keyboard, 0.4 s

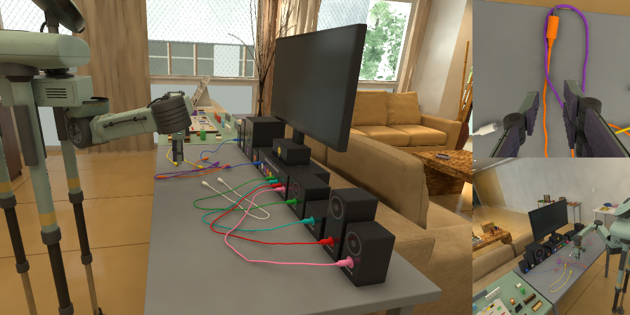R -230 401 1165, 2 100 0, -32 1 95, 26. Base. Camera 487, 1 32 95, 100 -4 0

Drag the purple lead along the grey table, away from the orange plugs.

> a53 f22 w27 q1
